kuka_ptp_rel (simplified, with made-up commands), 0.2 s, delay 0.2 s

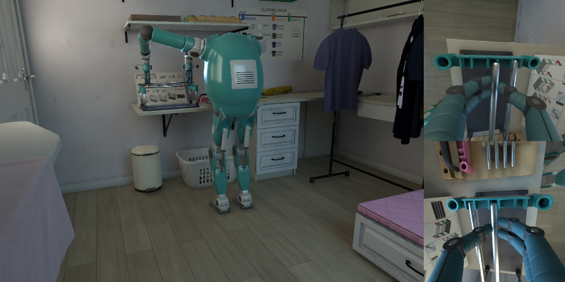R joints 122 2 -96 73 -74 68 91, 376 205 948, 15 1 -99, -99 -1 -15, 6, tips 0 -10 143, 12 12 146, -12 12 146. L joints 75 111 -83 105 -78 61 10, 376 530 949, 15 1 -99, 99 0 15, 6, tips 0 12 144, 12 -11 146, -12 -11 146. Torso joints 477. Base. Camera -1969 843 1067, 92 -32 -24, -34 -94 -2

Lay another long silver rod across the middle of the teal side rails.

R: PTP_REL {A1 -0.74, A2 -0.36, A3 -0.66, A4 -0.20, A5 -0.54, A6 -0.68, A7 0.06}
R: GRIP(0.0)
L: PTP_REL {A1 -0.93, A2 -0.43, A3 -0.54, A4 0.26, A5 -0.63, A6 -1.54, A7 0.46}
L: GRIP(0.0)
